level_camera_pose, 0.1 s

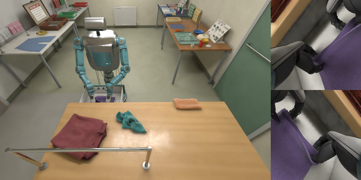R -469 1128 875, -3 98 18, 16 19 -97, 27, tips 15 26 124, 21 68 125, 4 68 125. L -305 1128 875, 3 98 18, 15 -18 97, 30, tips 15 -24 124, 21 -69 125, 4 -68 126. Base. Camera 1793, 0 72 70, 100 1 0
R383782469497598518516519403027t500500500i500500500m500500500 L424782469503598518515482597030t500500500i500500500m500500500 B500500500

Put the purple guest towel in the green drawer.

R383781467498599511516511402027 L424781467502599510516490598022t501492499i500504500m500504499
